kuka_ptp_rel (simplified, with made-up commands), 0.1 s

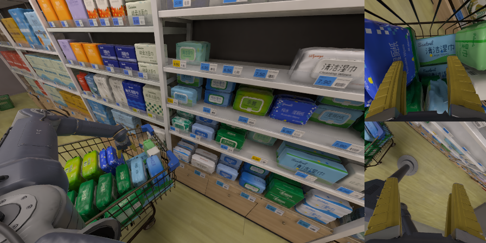R joints 152 26 -124 74 -89 135 143, 513 -228 1511, 0 0 -100, 42 -91 0, 110. L joints 81 73 -124 85 -116 52 67, 467 665 762, 9 15 -98, 85 -52 0, 94. Camera 99 37 1500, 73 34 -60, 42 -91 0

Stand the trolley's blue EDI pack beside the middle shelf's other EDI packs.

L: PTP_REL {A1 0.81, A2 -0.26, A3 0.15, A4 0.29, A5 -0.25, A6 1.19, A7 -0.11}
L: GRIP(93.6)
